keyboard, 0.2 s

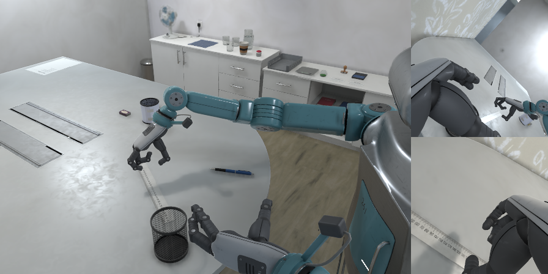R -169 573 778, 7 99 -12, -91 1 -42, 30, tips 16 16 107, 16 78 107, 6 44 74. L 38 373 392, -4 12 99, 99 -10 5, 96, tips 15 12 123, 21 -106 124, 4 -106 125. Camera 642, -1 51 86, 100 1 0

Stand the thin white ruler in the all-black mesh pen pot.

-
